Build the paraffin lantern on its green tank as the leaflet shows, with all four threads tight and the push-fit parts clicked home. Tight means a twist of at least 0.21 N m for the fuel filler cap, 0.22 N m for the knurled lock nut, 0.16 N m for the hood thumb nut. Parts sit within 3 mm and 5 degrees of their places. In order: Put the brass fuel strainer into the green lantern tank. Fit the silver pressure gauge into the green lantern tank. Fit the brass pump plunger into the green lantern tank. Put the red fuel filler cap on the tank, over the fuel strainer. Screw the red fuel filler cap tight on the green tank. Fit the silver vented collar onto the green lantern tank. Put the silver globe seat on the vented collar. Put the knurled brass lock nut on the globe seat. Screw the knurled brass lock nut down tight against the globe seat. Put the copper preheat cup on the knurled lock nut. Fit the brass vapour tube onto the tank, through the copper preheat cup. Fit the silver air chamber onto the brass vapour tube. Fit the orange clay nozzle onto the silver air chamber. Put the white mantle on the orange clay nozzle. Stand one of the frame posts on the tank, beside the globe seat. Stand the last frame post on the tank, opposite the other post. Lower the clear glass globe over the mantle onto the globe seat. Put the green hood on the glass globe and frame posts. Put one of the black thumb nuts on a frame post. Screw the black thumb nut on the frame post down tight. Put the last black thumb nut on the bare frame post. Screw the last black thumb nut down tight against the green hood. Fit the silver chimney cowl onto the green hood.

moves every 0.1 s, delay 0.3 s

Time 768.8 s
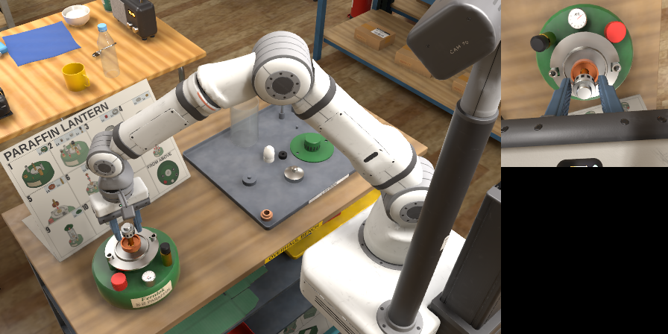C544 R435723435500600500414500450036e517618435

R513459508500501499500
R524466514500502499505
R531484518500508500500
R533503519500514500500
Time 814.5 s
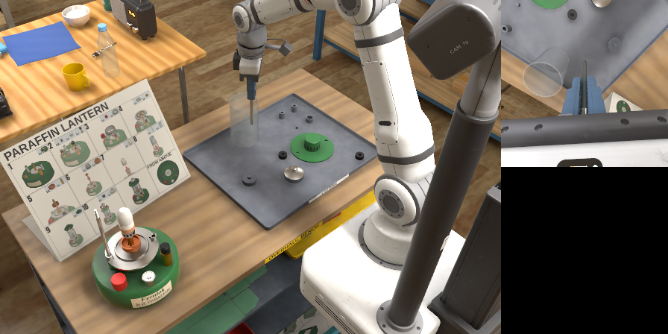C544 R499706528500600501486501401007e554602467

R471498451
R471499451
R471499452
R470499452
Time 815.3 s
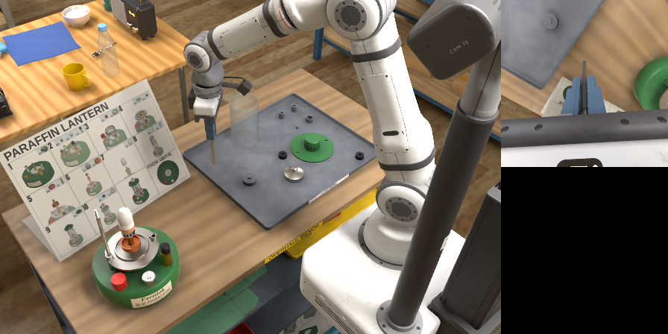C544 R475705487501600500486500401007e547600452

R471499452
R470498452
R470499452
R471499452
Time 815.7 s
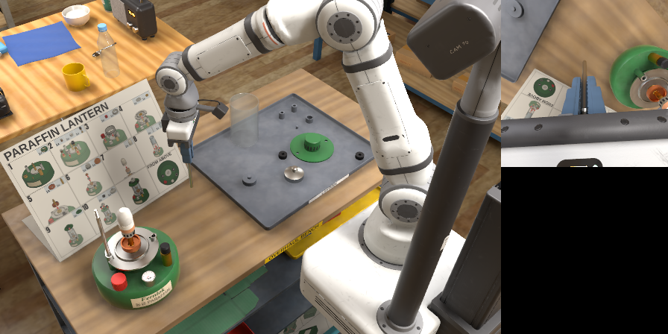C544 R464705469501600500486501401007e541602446

R475500458
R480502467
R488507480
R495511492
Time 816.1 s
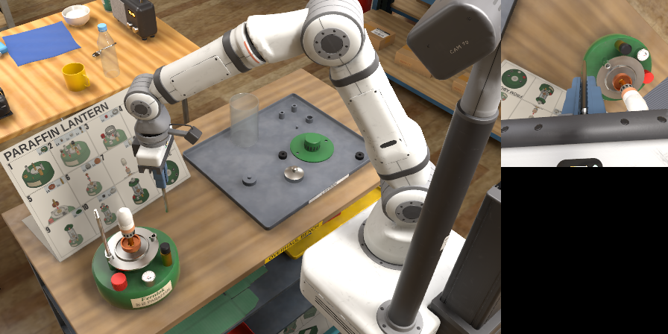C544 R451705449501600500486500401007e533606439

R499508498
R500503500500501500500
hold
hold
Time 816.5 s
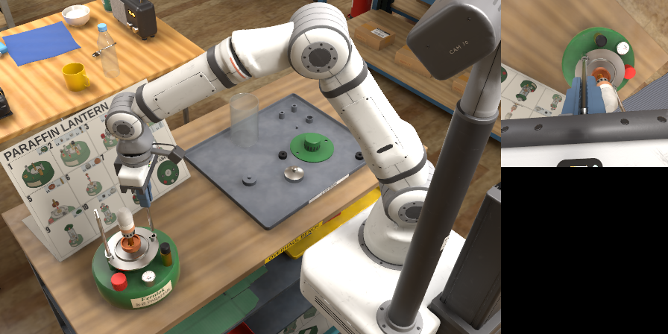C544 R447708441501600500486500401007e530608438

hold
R501501501
R501503501
R500504501
R500505501
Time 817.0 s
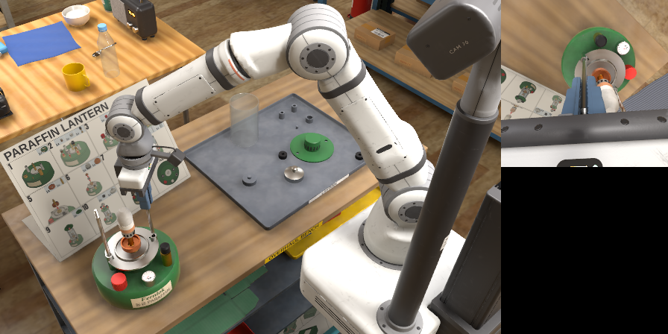C544 R447708441501600500485500401007e530608438

R500505500
R501505500
R500505500
R500505500
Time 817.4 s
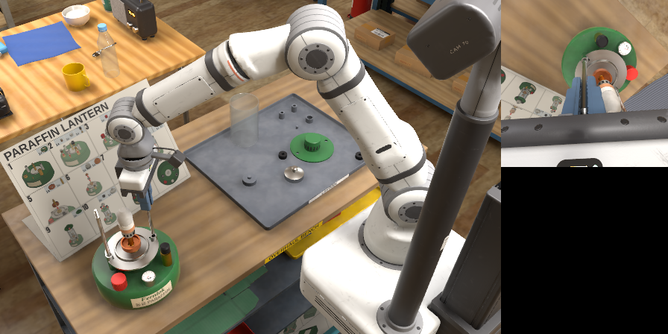C544 R447710442501600500485500401007e529608438

R500505500
R501506500
R500506500
R500505500
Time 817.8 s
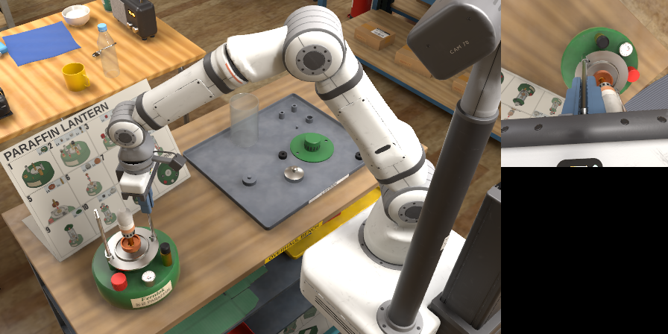C544 R447713442500600500485500401007e528609438

R500505500
R500505500
R500505500
R500505501
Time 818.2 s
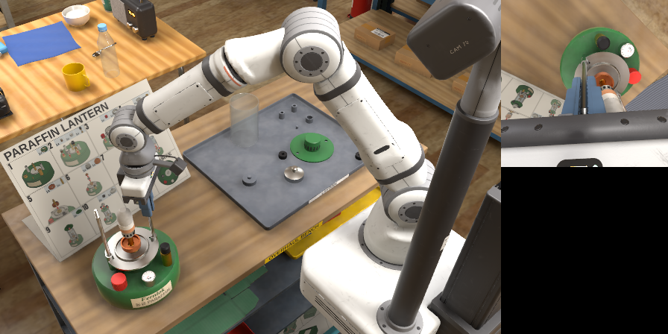C544 R447715442501600500485500401007e527610438

R501506501
R501509501
R500511500
R500512501
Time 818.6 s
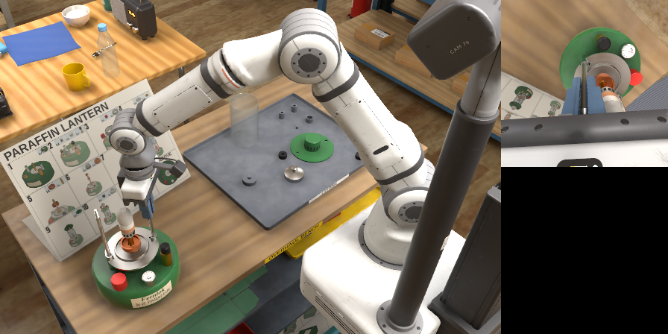C544 R447716442500600500485500401007e526610438

hold
R499501501
hold
hold
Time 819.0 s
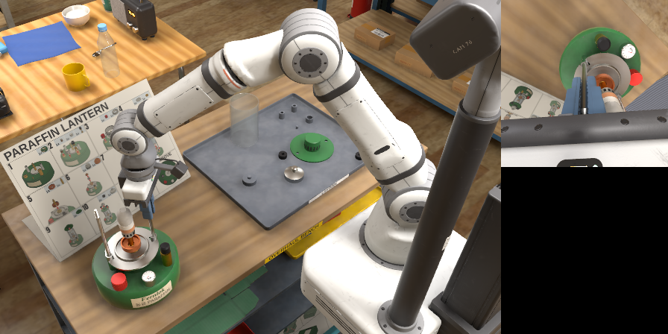C544 R447716441500600500485500401007e526610438

hold
hold
hold
R500499501
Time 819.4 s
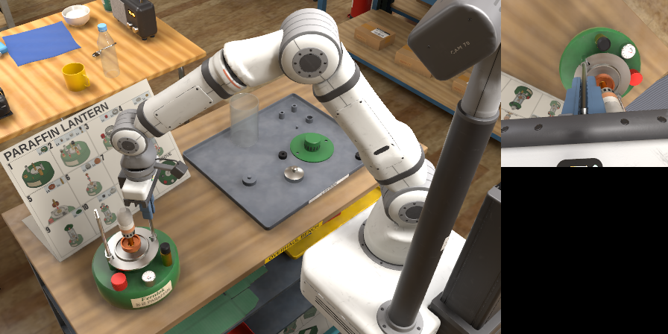C544 R447716441500600500485500401007e527610438

R500498501
R500497501
hold
hold
R500500500500500500500
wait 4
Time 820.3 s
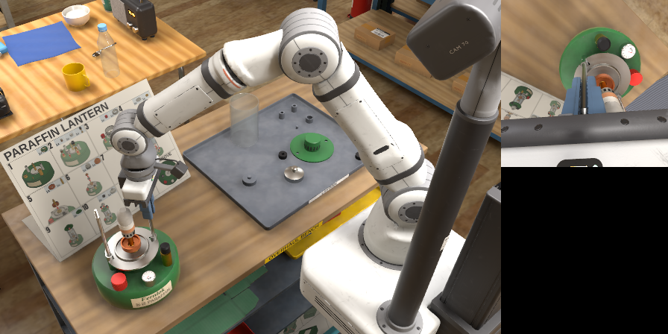C544 R447716441500600500485500401007e527610438

hold
hold
hold
R500500500500500500510
R500500500500500500509
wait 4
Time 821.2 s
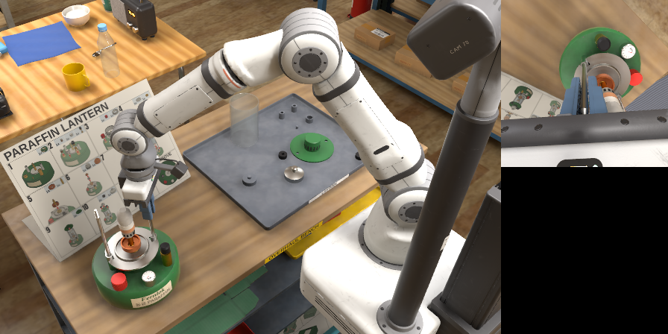C544 R447716441500600500485500401017e527610438

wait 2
R500488500
R500476501
R500464501
R500458501
R500452500
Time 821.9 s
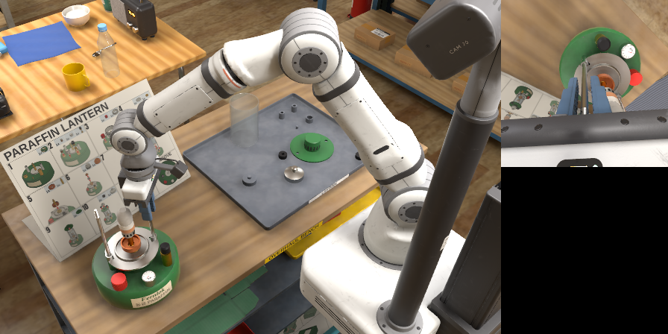C544 R447712442500600500485500401016e529608438

R500447501
R502446505
R505450512500500499540
R511463526500500499540
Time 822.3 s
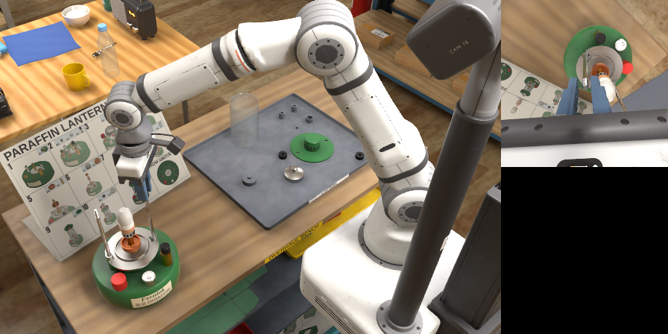C544 R447692442500600500485500401016e535604437

R516479539500500500540
R520498546499500500540
R521512547500501500540
R520519547500501500540
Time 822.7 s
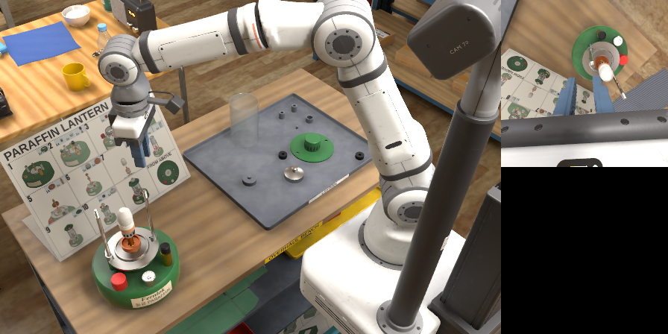C544 R450677449500600500485500401030e542601440

R520519547500500500540
R521519548501500500538
R521520547
R520520546
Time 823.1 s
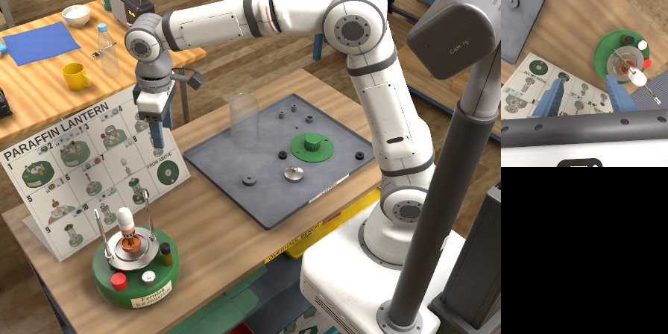C544 R459682469500600499484499401066e546600446

R520519547
R520519547500501500500
R521520547
R520520547
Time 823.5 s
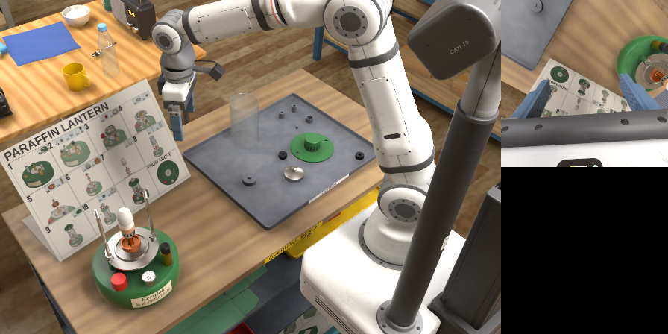C544 R467690489500600500484500401100e547600453

R520520547
R520520547
R521519547
R521519547
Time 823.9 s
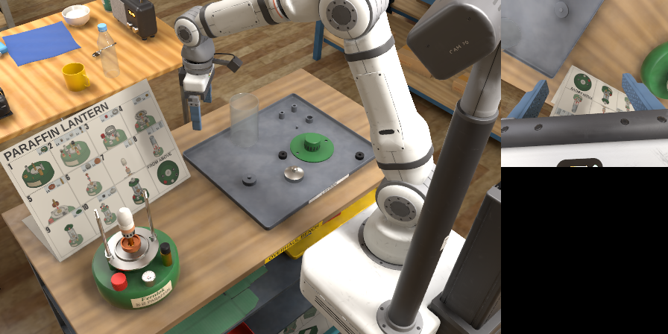C544 R476698509500600499483499401100e546603462

R520519546
R520520547500501500500
R520520547
R521520547
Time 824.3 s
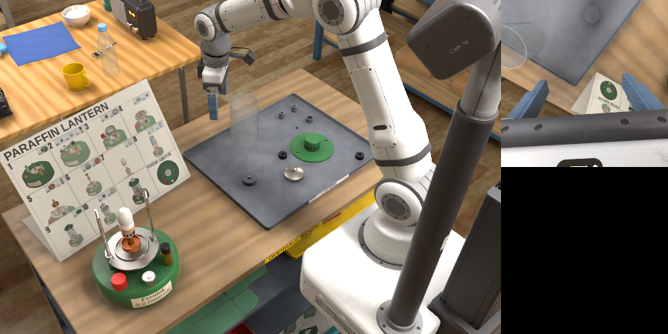C544 R485707529500600499483499401100e546608473

R520519545
R517517539
R513516531
R508515518
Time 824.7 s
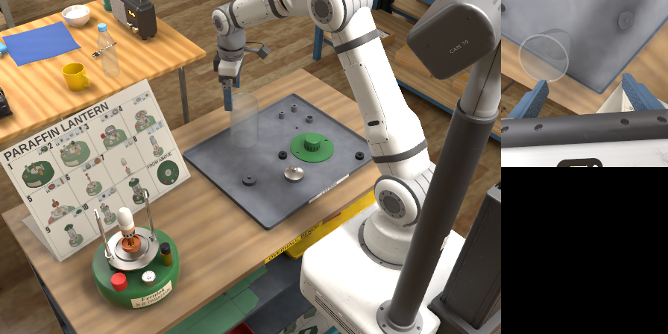C544 R494715548500600499482499402100e545615486

R504514508501501500500
R501508502
R500503500
hold
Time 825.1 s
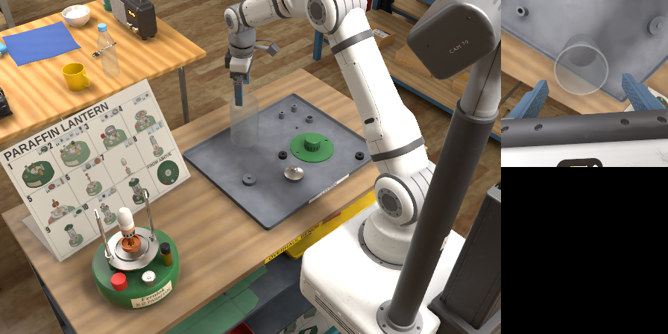C544 R499722559500600499482499402100e545620492

hold
R501506499
R502513499
R502521500
R501525500
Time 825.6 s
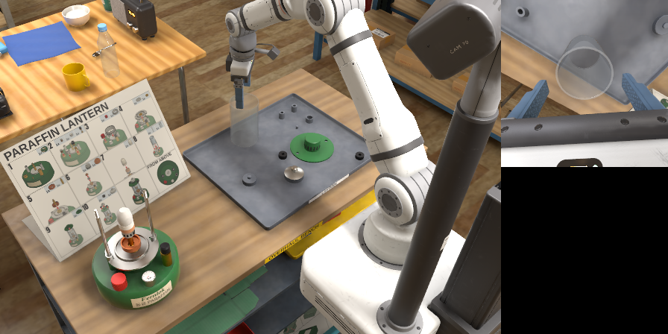C544 R499724560500600500482500402100e545620493

R501526500
R500523500
R500516500
R500511499
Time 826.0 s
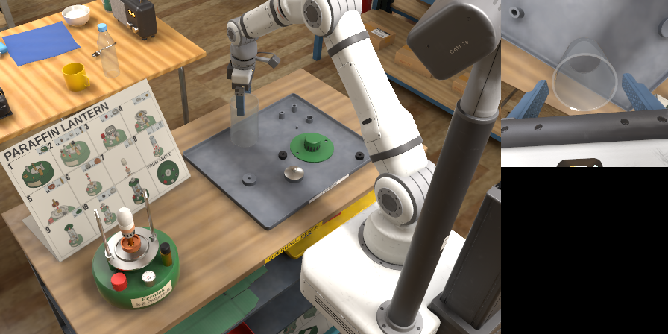C544 R499734560500600500482500402100e543624496

hold
R500501500
hold
R500500500500500500494
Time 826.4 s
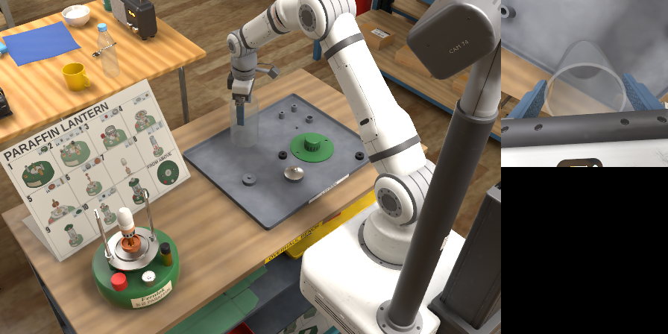C544 R499739560500600500482500402100e542626497

hold
hold
R501499500500500500494
hold
R500500500500500500494
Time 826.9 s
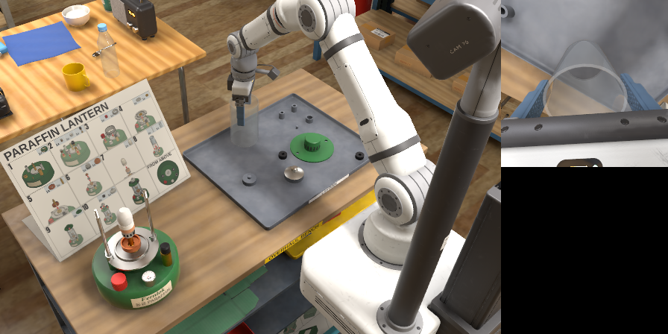C544 R499739560500600500482500402094e542626498

hold
hold
R500500499
R500500499500500500494
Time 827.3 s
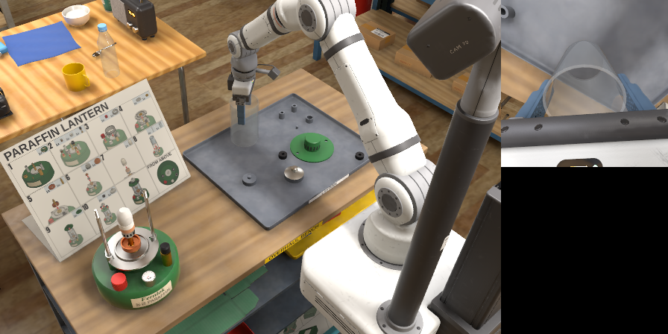C544 R499739560500600500482500402086e542626498

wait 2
R500490499
R498479497
R494469488
R489466477
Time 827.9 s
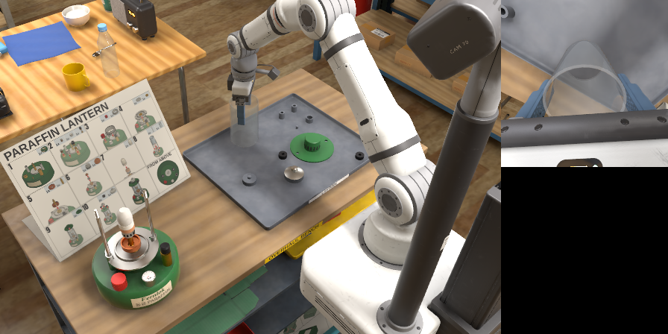C544 R499738559500600500482500402086e542625497

R483467466
R479470458
R478473455
R477473454
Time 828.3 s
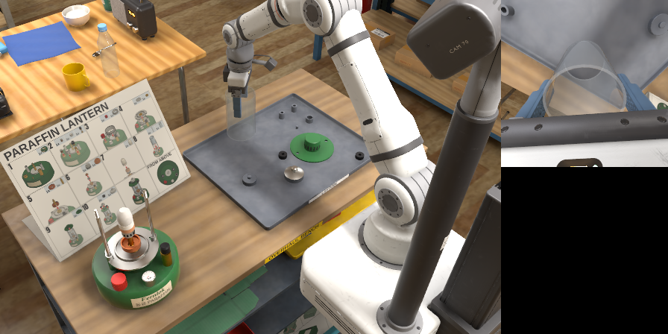C544 R495725551500600500482500402086e543617488

R478473454
R477473454
R477474454
R477473455
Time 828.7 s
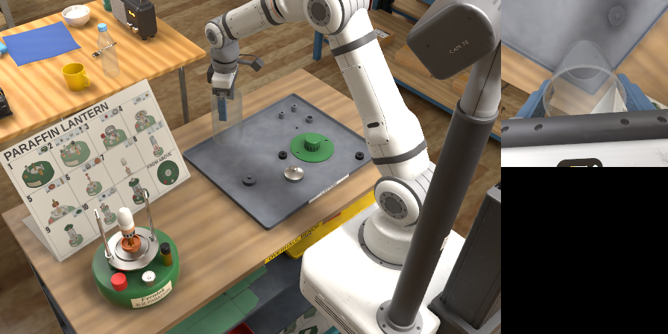C544 R484713529500600500482500402086e543610475

R478473455
R478473455499501500500
R477474455
R477473455
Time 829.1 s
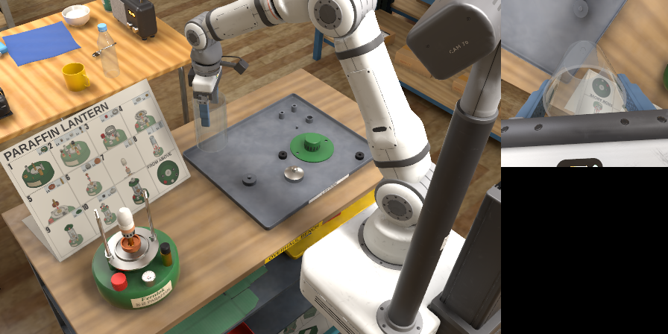C544 R475703513500600500481500402086e544605464

R477473454500500500500
R478473454
R477473455
R477474455
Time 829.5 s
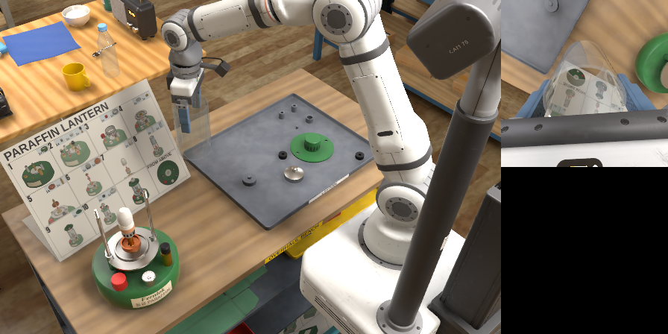C544 R466692494500600500481500402086e544602455

R477474455
R477474454500501500500
R477473455
R477473455
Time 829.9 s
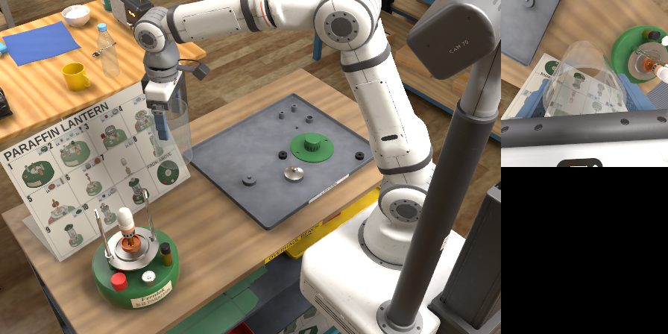C544 R456681474500600500481500402086e542602448

R477473455
R477474454
R477476454
R478481455
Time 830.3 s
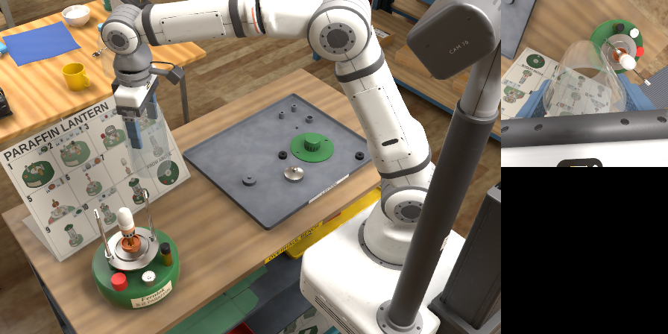C544 R446670455500600500480500402086e538603442

R483498465
R488515476
R494521489
R498517496
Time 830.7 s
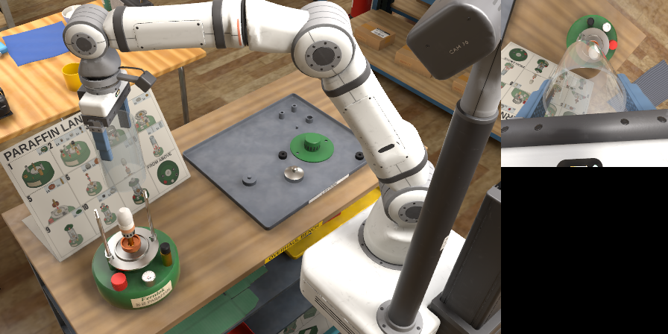C544 R437665436500600500480500402086e530608436

R501509499
hold
hold
hold
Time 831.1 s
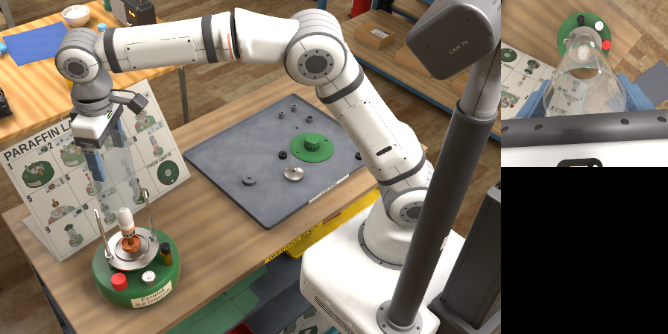C544 R436671434500600500480500402086e528609435

R501500501
R501503502
R501510502
R500518501
R500526500
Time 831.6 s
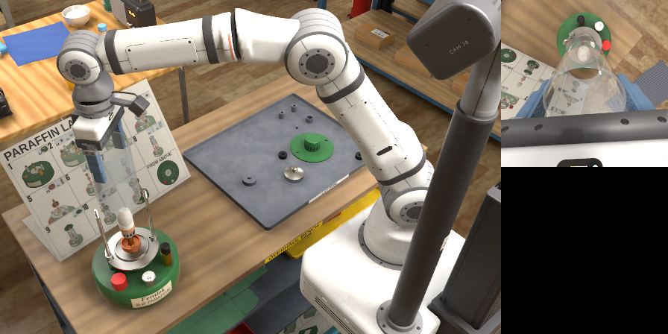C544 R436672435500600500480500402086e529608435

R500533499
R501537500
R501539500
R500539500
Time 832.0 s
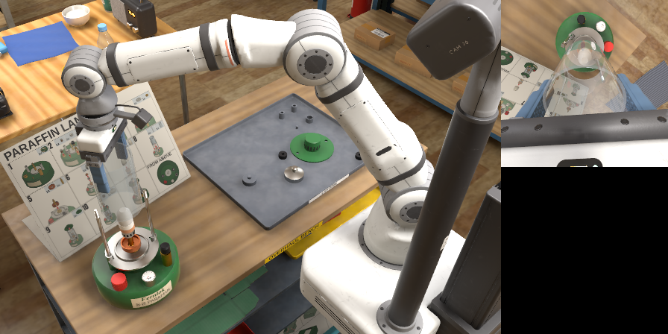C544 R436682435500600500480500402086e528609435

R500538500
R500534500
R501529500
R501521500
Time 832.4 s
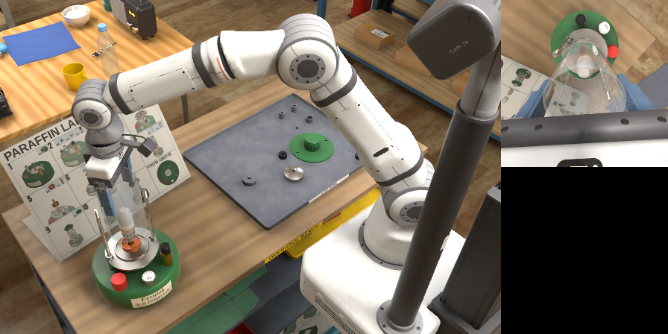C544 R436701435500600500480500402086e524612435

R500514500
hold
R500501500
hold
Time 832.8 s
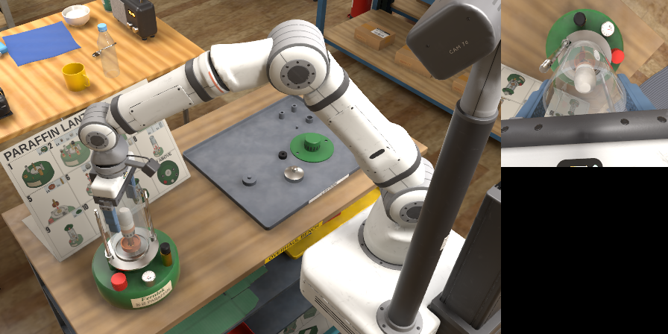C544 R436710435500600500480500402086e521614435

hold
R500500499
R500502499
R501504499
R501504500
R501504500
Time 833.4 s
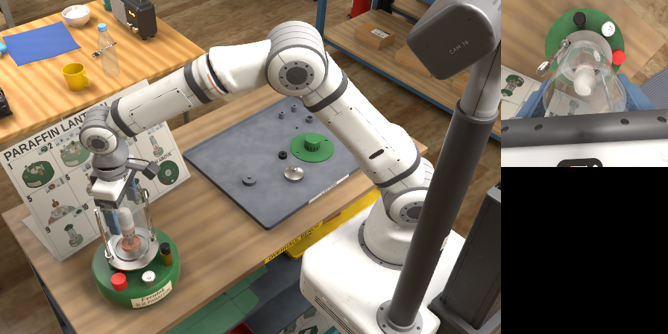C544 R436710435500600500480500402086e521614435

R500504500
R500505500
R500505500
R501503500
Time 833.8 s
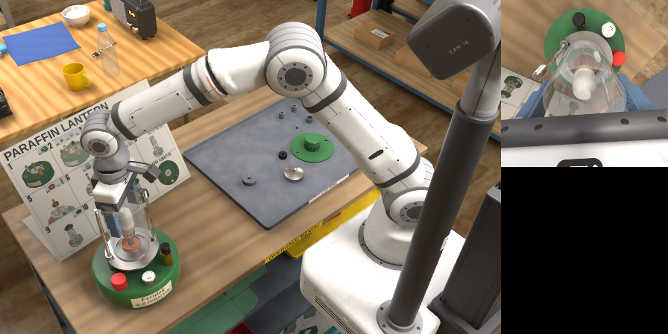C544 R436712435500600500480500402086e520615435

hold
hold
R500499500
hold
